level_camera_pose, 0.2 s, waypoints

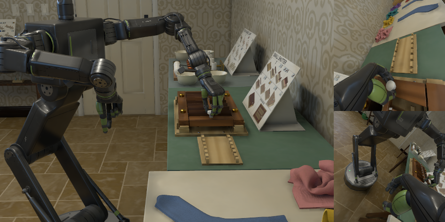R -202 437 1239, 0 100 0, -3 0 100, 26, tips 15 26 124, 23 68 126, 7 67 125, -10 41 66, -21 39 60. L 170 508 1606, -1 100 1, -60 -1 80, 24, tips 15 -27 124, 24 -65 126, 6 -67 125, -11 -43 56, -22 -42 51. Base. Camera 588, -1 30 95, 100 2 0
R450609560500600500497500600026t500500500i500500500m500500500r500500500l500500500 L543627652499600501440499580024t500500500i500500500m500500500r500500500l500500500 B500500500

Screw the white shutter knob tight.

Rm500499500 L543626651499600501419499559030t501503500i500496500m500496500l501500500
